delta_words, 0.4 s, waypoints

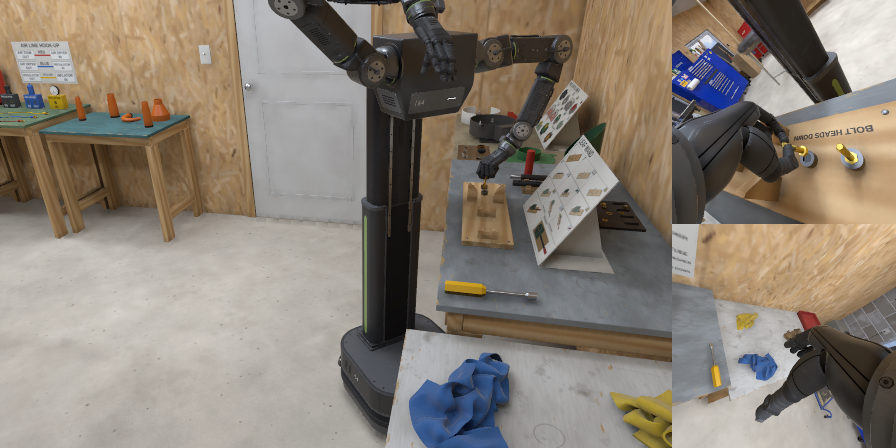R 218 177 1117, 0 100 0, 44 0 -90, 81, tips 13 -10 103, 18 89 104, 3 90 105, -11 90 102, -24 88 86. L 519 640 1662, -10 99 -3, 94 10 32, 0, tips 17 -29 91, 17 -45 92, 5 -38 53, -8 -36 47, -18 -35 43. Base. Camera 1595, -1 43 90, 100 3 0

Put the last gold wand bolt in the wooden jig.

R right 1 L down 4 near 2 tipnear 6 cw 9 tipright 6 open 1t500492496i501507495m500500500r500500500l500500501 B500500499
